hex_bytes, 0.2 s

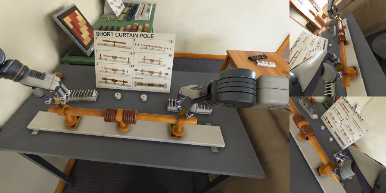R 140 401 309, 0 100 -1, -35 0 94, 17, tips 14 30 124, 24 63 125, 6 61 124, -10 41 57, -21 41 52. L -328 401 354, -1 100 0, -97 0 -23, 18, tips 15 -30 124, 24 -63 125, 6 -63 125, -10 -41 57, -22 -41 52. Base. Camera 558, 0 72 69, 100 0 0

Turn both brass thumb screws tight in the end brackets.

8087F68007F87F9D38FA48008008008008008008008008008068117F280080080080A8038008017F1D38F7F800800800800800800800800800800800800800800800800800800
